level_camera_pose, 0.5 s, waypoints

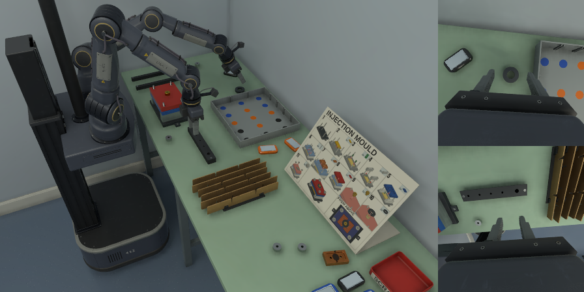R -99 902 1095, 0 100 0, 41 0 -91, 36. L 98 976 1585, 43 88 20, 42 0 -91, 72. Base. Camera 1058, 0 67 74, 100 0 0
R475725524500600500541500409036 L525744646543588520542500409072 B500500500

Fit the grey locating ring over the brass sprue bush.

L525760646544588520542499409072
